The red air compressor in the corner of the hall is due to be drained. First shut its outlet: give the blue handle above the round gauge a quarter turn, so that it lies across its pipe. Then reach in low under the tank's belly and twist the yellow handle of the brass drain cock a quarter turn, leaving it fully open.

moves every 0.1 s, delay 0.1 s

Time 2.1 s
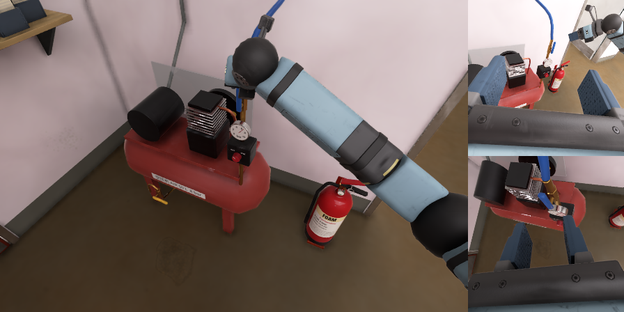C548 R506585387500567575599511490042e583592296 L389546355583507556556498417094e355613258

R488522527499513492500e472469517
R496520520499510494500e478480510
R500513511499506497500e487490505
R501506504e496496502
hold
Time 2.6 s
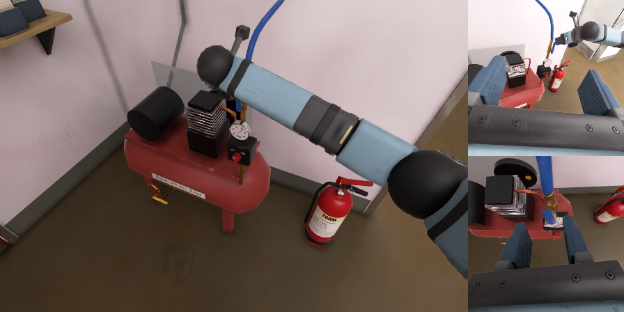C548 R502594398522567571596500471042e571577305 L389546355583507556556498417094e355613258

R501500500500500500500
hold
R501505503
R503513509e500493503
R504519514e500487505
R505520516e498488504
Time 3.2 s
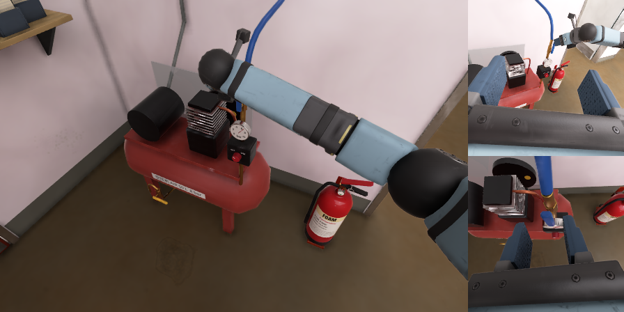C548 R503597400522567571596500471042e571575306 L389546355583507556556498417094e355613259

R504517513e497491503
R503511508500500500460e497493503
R501505504500501500460e499494501
R500502502500500500460e500493502
R500501500499500500477e501495501
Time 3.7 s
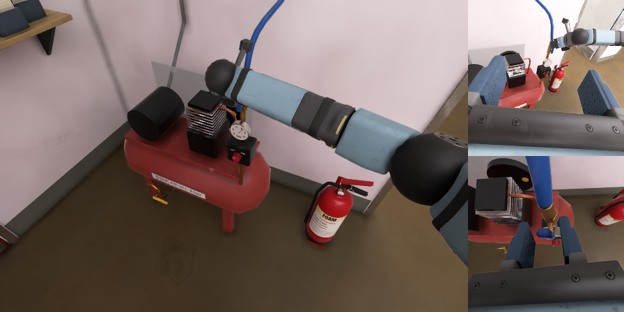C548 R505605406522567571595500470023e569570307 L389546355583507556556498417094e355613258

hold
R500501500
hold
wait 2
R503501499501501504500e509497500
R507502497502503509500e517494501
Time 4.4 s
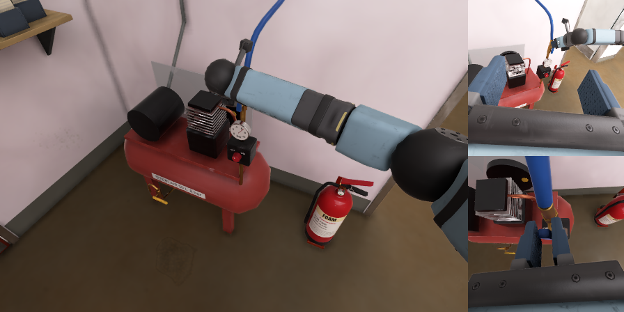C548 R505605406523567571595500470017e569569308 L389546355583507556556498417094e355613259

R512503495504505515500e527494500
R515504494504506519500e532492499
R515505494503507520500e530495498
R515506494502507519500e527506495
R514508494501506519500e526514492
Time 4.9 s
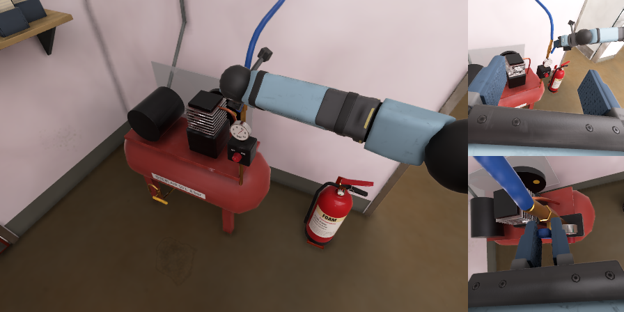C548 R509605405511565575588529463016e580565308 L389546355583507556556498417094e356613258

R514509495501506519500
R514510495501507519500
R513511496500507519500
R513512496499507520500
R512513496498506520500
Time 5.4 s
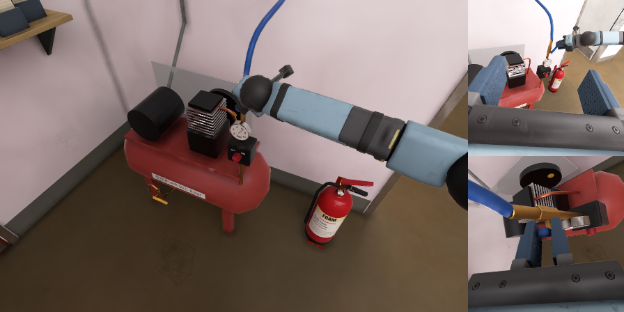C548 R512607403495561579570558460016e591573304 L389546355583507556556498417094e356613259

R512514497498506520500
R511515497498506520500
R511516498497505521500e512521486
R510517498497504521500e510521486
R509518499497504520500e508523485
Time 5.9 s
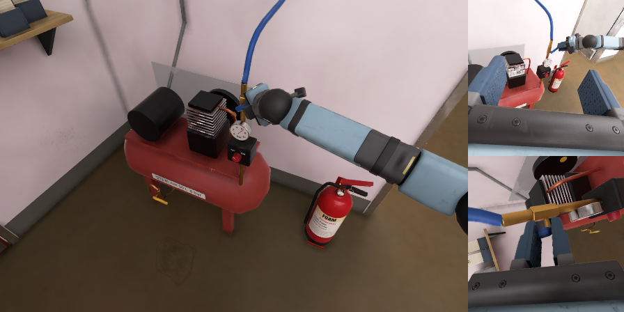C548 R515611402479553582543580459017e598585297 L389546355583507556556498417094e356613259

R508519499497504520500e505524485
R507519500496503520500e502527483
R506520500496502520500e498528482
R505521501497502520500e498525483
R504522501497501520500
